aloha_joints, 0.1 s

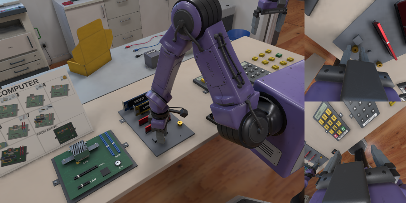R joints 155 49 52 107 91 118 -151, 421 -230 319, 0 0 -100, -39 -92 0, 94. L joints 154 8 -15 132 6 -24 36, 361 331 29, 0 0 -100, 72 -70 0, 29. Torso joints 708. Base. Camera -205 612 718, 72 -32 -62, -46 -88 -8
[2.692, 0.133, -0.255, 2.312, 0.096, -0.418, 0.629, 0.31, 2.707, 0.862, 0.912, 1.866, 1.582, 2.061, -2.639, 1.00, 0.708, 0.000, 0.000, 0.000]

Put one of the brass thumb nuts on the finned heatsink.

[2.660, 0.140, -0.251, 2.307, 0.090, -0.385, 0.620, 0.31, 2.708, 0.863, 0.911, 1.867, 1.582, 2.062, -2.639, 1.00, 0.708, 0.000, 0.000, 0.000]
